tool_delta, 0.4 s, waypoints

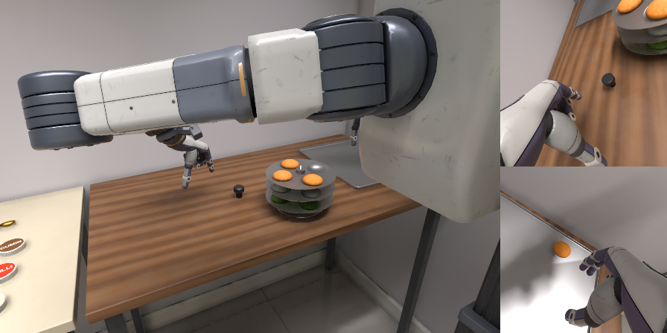R 388 367 994, 0 100 0, 96 0 28, 67, tips 15 6 125, 24 88 126, 6 87 125, -10 40 66, -21 39 59. L -157 381 779, 0 100 0, -53 0 -85, 71, tips 15 12 123, 15 -104 124, 6 -44 75, -10 -41 66, -21 -40 59. Base. Camera 484, -1 42 91, 100 3 0

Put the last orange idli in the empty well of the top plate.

R550620549500500542501t500499500i500500500m500500500r500500499l500500500 L500500500500500500499t500500500i500498499m500500500r500500500l499500500 B500500500
